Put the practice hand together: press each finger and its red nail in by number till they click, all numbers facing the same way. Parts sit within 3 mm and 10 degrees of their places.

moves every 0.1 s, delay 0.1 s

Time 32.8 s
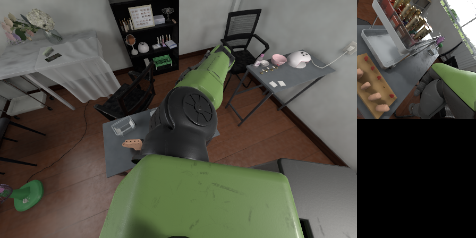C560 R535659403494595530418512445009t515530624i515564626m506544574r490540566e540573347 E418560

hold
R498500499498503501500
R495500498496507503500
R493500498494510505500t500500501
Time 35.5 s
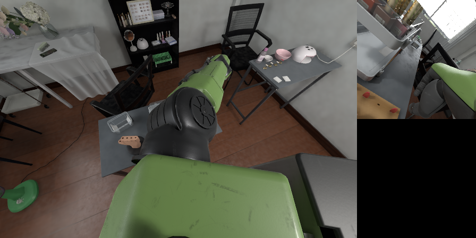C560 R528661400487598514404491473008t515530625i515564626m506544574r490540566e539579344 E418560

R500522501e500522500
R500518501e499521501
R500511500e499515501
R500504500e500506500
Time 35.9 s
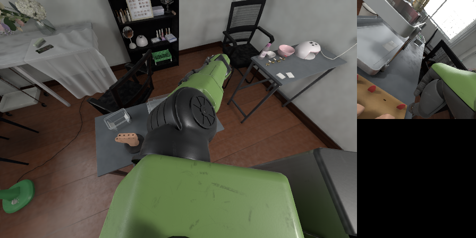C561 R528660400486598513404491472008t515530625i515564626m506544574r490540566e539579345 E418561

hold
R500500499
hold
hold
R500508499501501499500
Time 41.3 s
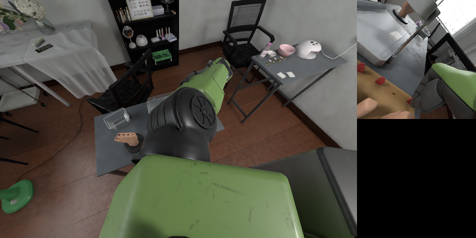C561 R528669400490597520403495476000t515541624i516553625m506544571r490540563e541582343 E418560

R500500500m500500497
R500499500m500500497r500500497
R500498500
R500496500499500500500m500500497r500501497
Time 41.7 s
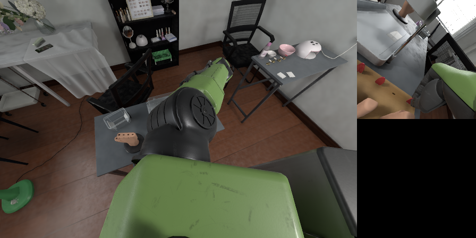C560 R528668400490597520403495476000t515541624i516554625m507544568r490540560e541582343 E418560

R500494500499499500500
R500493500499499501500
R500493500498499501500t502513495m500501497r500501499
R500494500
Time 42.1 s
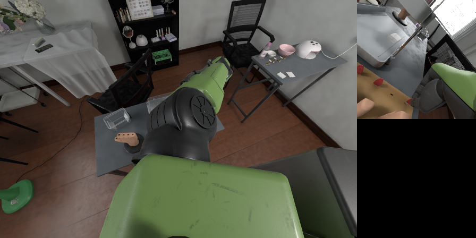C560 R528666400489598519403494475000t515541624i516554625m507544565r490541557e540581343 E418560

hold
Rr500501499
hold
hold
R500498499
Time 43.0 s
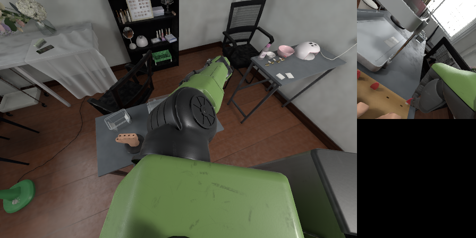C561 R528665400489598517404493474000t515541624i516554625m507545563r490543556e540582344 E418561

R500471499e499476501
R500472500e499477501
R499475499e499477501
R499477498e500478500
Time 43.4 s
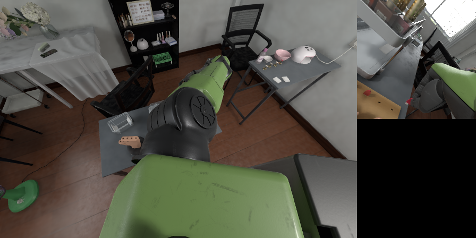C560 R529663400488598516404493474000t515541624i516554625m507545563r490543556e540582344 E418560

R499477498e500478500
R500477499e500478500
R500476499e500478500
R500476499e500478500
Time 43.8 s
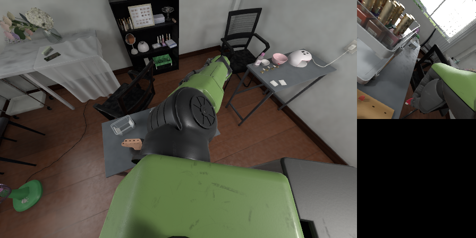C560 R528664400488598516404493474000t515541624i516554625m507545563r490543556e540582344 E418560

R499477498e500478500
R499481498e501479499
R500487499e501483499
R500494499
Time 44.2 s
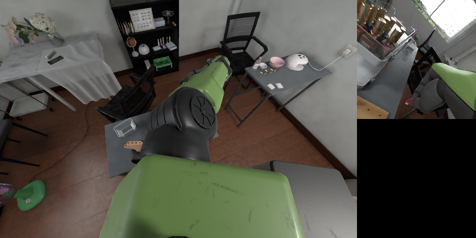C560 R528665400489598517404493474000t515541624i516554625m507545563r490543556e540582344 E418560

hold
hold
hold
hold
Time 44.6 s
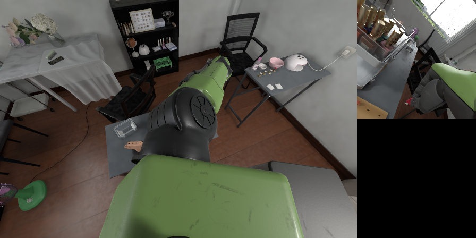C561 R528665400489598517404493474000t515541624i516554625m507545563r490543556e540581344 E418560

hold
B500500492
R500499500 B500500478
B500500470
B500500476
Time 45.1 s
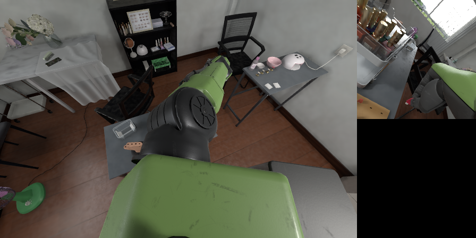C560 R529665400489598517404493474000t515541624i516554625m507545563r490543556e540581344 E418560

hold
hold
hold
hold
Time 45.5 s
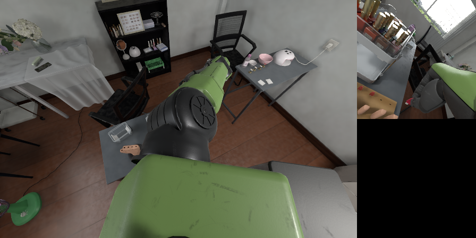C560 R528665400488598517404493474000t515541624i516554625m507545563r490543556e539581344 E418560

hold
hold
R503500491498497501500
R505501480496493502500
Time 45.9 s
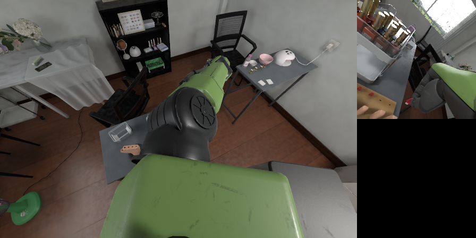C560 R528665400489598517404493474000t515541624i516554625m507545563r490543556e540581344 E418560

R509504469495490504500
R513506462494490505500
R518510460494492504500
R520515461496495503500
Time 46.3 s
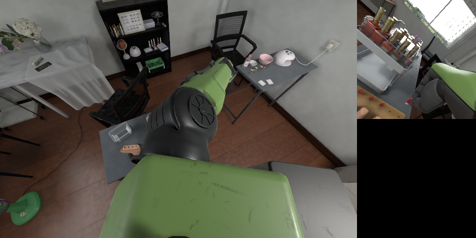C561 R532666388482598508408486463000t515541624i516554625m507545563r490543556e544581341 E418560

R522521465499499502500
R523524469501503501500
R520522476501504499500
R515517484502503498500
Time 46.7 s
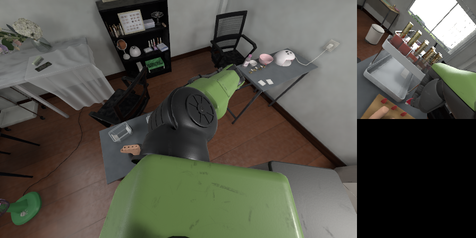C560 R541675372479598506409482462000t515541624i516554625m507545563r490543556e552585334 E418560

R508509492501502499500
hold
R500500500
R500500500
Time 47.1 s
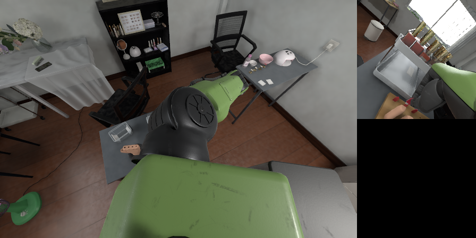C560 R545680368480598508408484464000t515541624i516554625m507545563r490543556e554587331 E418560

R500501500
R500505500501501499500
R499509499502502499500
R500509499503502500500
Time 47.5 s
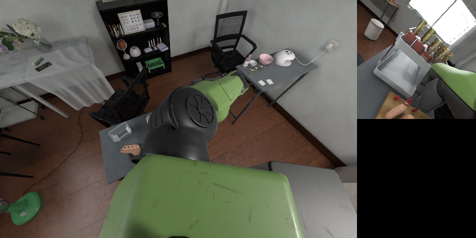C560 R545681368481598509407485465000t515541624i516554625m507545563r490543556e554587331 E418560

R500508500503501499500
R500506500502501499500
R500505499501501499500
R500504499501501499500
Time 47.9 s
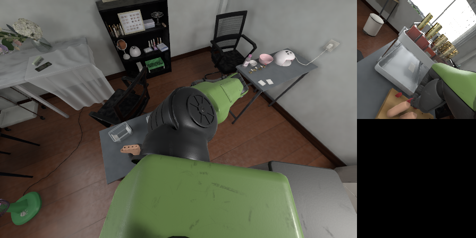C560 R545684368482598513407487467000t515541624i516554625m507545563r490543556e555589330 E418560

R500504499
R500504499501501500500
R499503499
R500502500501500500500
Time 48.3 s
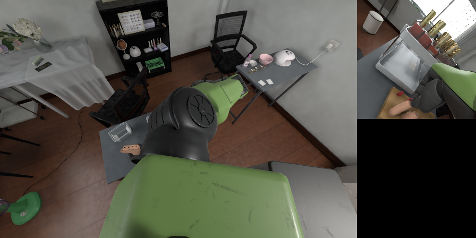C560 R545686368483597514406488468000t515541624i516554625m507545563r490543556e555589329 E418560

hold
hold
hold
Rt503518492i504481491
R500501500t502520491i504479490
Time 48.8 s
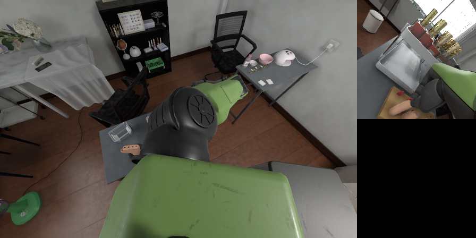C560 R545687368483597515406489468000t515541624i516554625m507545563r490543556e555590329 E418560

hold
R500501499500500500500t503521491i504479490
hold
hold
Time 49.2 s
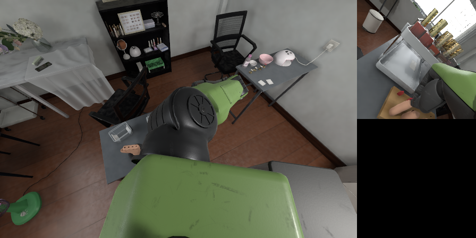C560 R545687368483597515406489468000t515541624i517553625m507545563r490543556e555590329 E418560

R500501500
R500503500501501499500
R501506500502501499500
R502508500502502499500
hold
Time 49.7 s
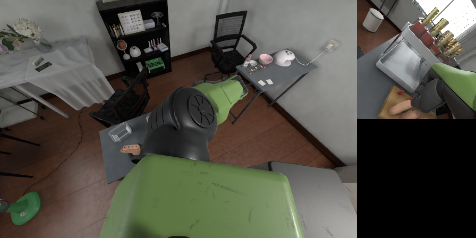C560 R546687368484597517406490468000t515542623i517553625m507545563r490543556e555590329 E418560

hold
R499503501499500500500
R498500500498499500500
R498499500
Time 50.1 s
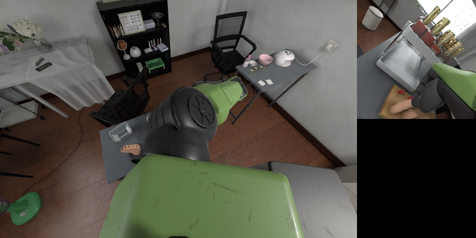C560 R546688369484597517405490469000t514543623i517554625m507545563r490543556e555591329 E418560

hold
R500500499500500500500
hold
hold
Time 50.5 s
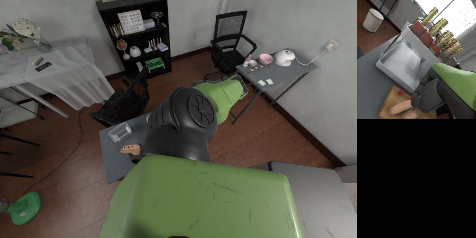C560 R546687368484597516406489468000t515542623i517554625m507545563r490543556e555590329 E418560

hold
R499499500t502519492i503480491
R499497500499499501500t502518493i503481492
R500495500t502517493i503482492
R500494500499499500500
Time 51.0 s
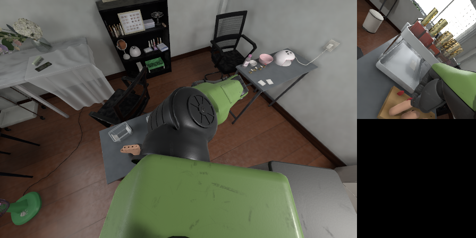C560 R545687368483597515406489468000t515542624i518553625m507545563r490543556e555590329 E418560

R500496500499499500500t502517493i503483493
Rt502516493i503484493
hold
hold
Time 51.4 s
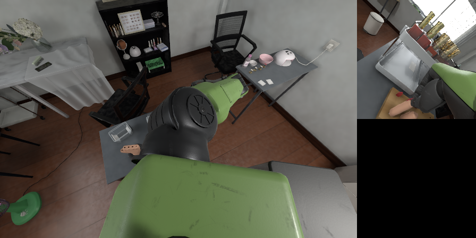C560 R545685368483598514407488467000t514541624i516554625m507545563r490543556e555589329 E418560

R501494501498499501500
R501487502497498502500
R497478503494497502500
R491471504491495502500
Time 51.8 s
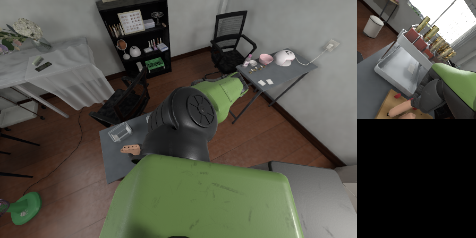C560 R546682368481598510407485465000t514541624i516553625m507545563r490543556e554588330 E418560

R480463511490491501500
R469458520491489500500
R461461527494488499500
R456468528498488498500
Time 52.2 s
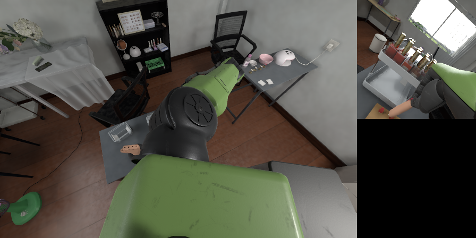C560 R535665375480598494413479456000t514541624i516553625m507545563r490543556e549580339 E418560

R451474525501488499500
R447477521502488500500
R445480513502487500500
R443482506501486501500
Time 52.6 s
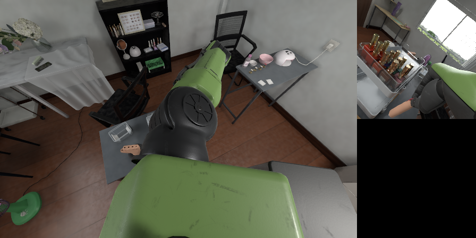C561 R514654385483598491422481440000t514541624i516553625m507545563r490543556e536571349 E418560

R441484498500485502500
R441486491500485502500
R442488485499486502500
R444489480499486502500
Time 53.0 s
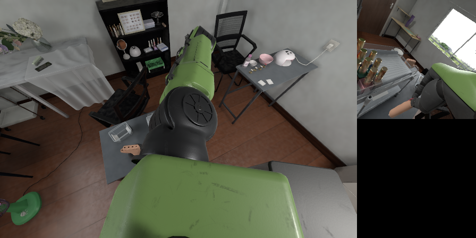C561 R489648383484598488438480424000t514541624i516553625m507545563r490543556e521563355 E418560

R445489475499486502500
R447489471499487502500
R450488468498488502500
R452488465499489502500
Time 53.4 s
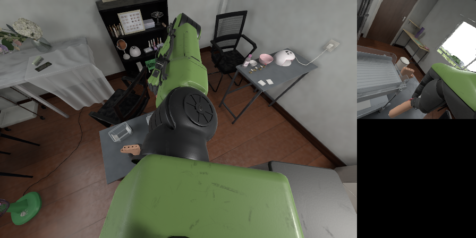C561 R465644372484597482455477414000t514541624i517553625m507545563r490543556e508555358 E418560

R454487461499489501500
R457486458499490501500
R460484456499491501500
R464483454500492500500
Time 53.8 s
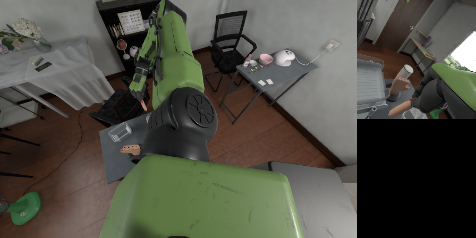C561 R446638354486597479470476408000t514541624i517553625m507545563r490543556e495547357 E418560

R468481451500493500500
R472479449500493500500
R476477448501494500500
R480475447501495501500
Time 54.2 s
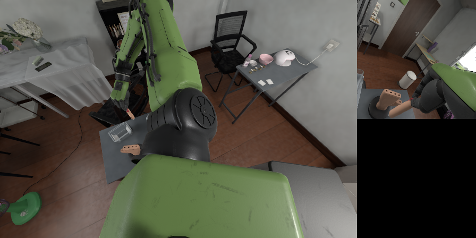C561 R432630333490597479480477405000t514541624i517553625m507545563r490543556e485537355 E418560

R485473446502495502500t501517493i502485494
R490472445502495503500
R495470445503496504500
R500469448503496506500
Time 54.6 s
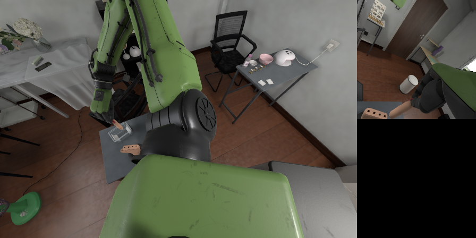C560 R426618310489598482488480403000t514542623i516554625m507545563r490543556e479525350 E418560

R504473457503496506500
R506479469503497506500
R504489484
hold
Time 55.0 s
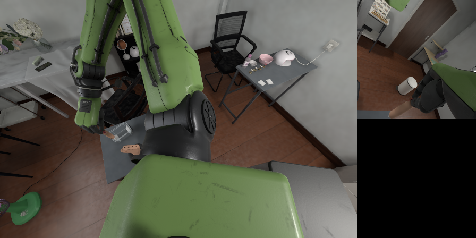C560 R427608294482598487495486401000t514542623i516554625m507545563r490543556e479514345 E418560

hold
R499500501
hold
hold
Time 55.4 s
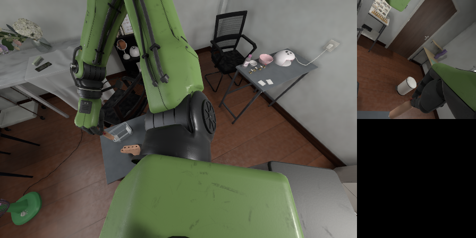C561 R427609293482597486495485401000t514542623i516554625m507545563r490543556e480513345 E418560

R500503499e501505500
R500510499e501511500
R500516500e501517500
R499520500e500520500
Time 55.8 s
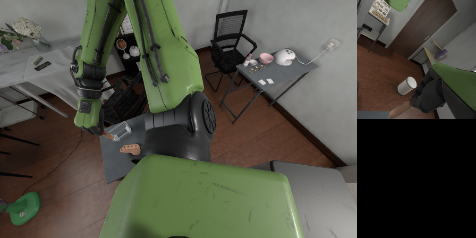C560 R427608293482597486495485401000t514542623i516554625m507545563r490543556e480512345 E418560

R499525500e499524501
R500526499e499525501
R500525499e500524501
R499524499e500523501
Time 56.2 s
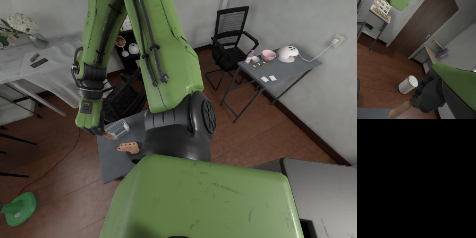C560 R428609293482597486495485401000t514542623i516554625m507545563r490543556e480513345 E418560

R499523499e500522500
R499523499e500523500
R499522499e500522500
R499523499e500523500
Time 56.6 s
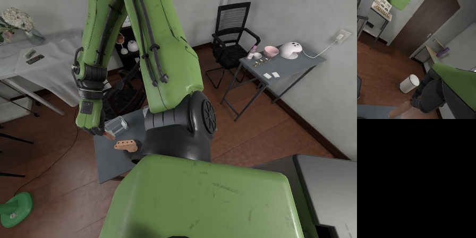C560 R428609293482597486495485401000t514542623i516554625m507545563r490543556e480513345 E418560

R499523499e500523500
R499522499e500522500
R499523499e500523500
R499522499e500522500
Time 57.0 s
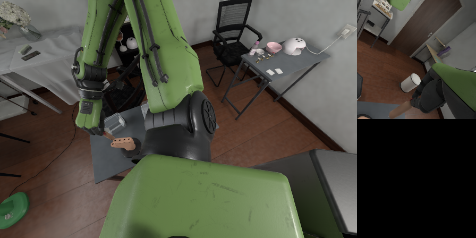C560 R428609293482597486495485401000t514542623i516554625m507545563r490543556e480513345 E418560

R499521499e501522500
R499516500e501519499
R499510500e501512499
hold
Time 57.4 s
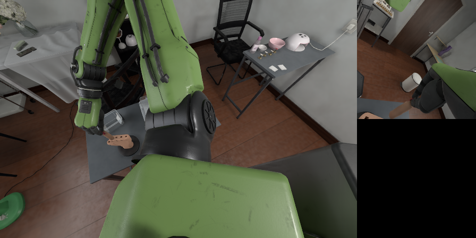C561 R427608293482597486495485401000t514542623i516554625m507545563r490543556e480513345 E418561

hold
hold
hold
R500501500
hold
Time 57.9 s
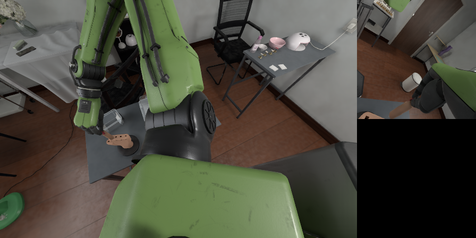C560 R427608293482597486495485401000t514542623i516554625m507545563r490543556e480513345 E418560

R499501504499501498500
R498502509497502496500
R498504512498501496500
R499505511499500497500
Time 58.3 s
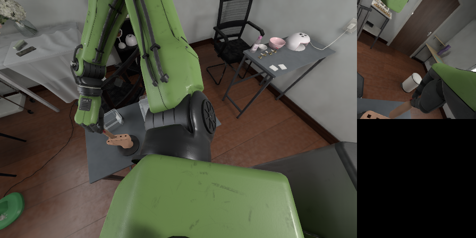C560 R427608296485598484493483402000t514542623i516554625m507545563r490543556e480514346 E418560

R499505507
R499504503
R501504500
R501504498500501501500
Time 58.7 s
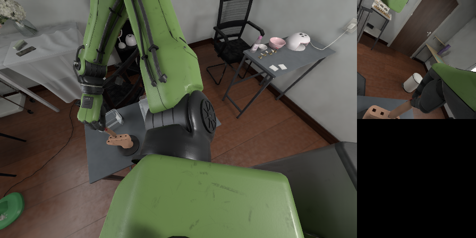C560 R427610298487598483492482402000t514542623i516554625m507545563r490543556e479516346 E418560

R500504498500501502500
R500504498t503516494
R501504498500500501500
R501503499500500501500
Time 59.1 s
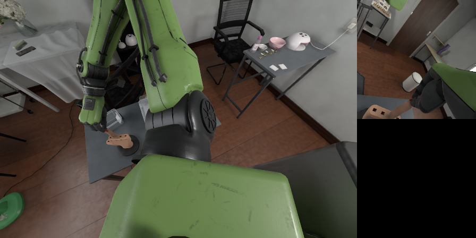C560 R427612298485597484492482402000t514542623i516554626m507545563r490543556e480517347 E418560

hold
hold
R500500500
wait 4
R500500500
hold
hold
R501502501t503520491i504480491
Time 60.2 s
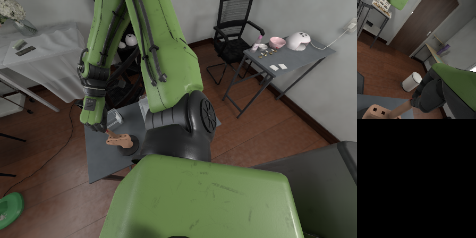C560 R427612298484597484492482402000t514542624i516554626m507545563r490543556e480518347 E418560

R502503501t503521490
R501503500500500501500t503522490i504479490
R501503500
R501503500
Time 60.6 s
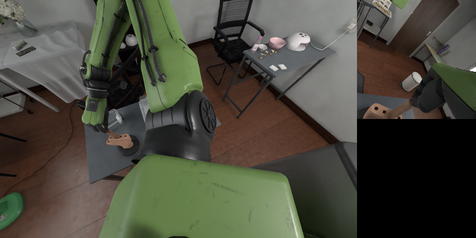C560 R427614298483597483492482402000t514543623i516554626m507545563r490543556e480519348 E418560

R500504501500501500500
R500509502501501501500
R501513503501501501500
R501512503501501501500t504518492i504476489
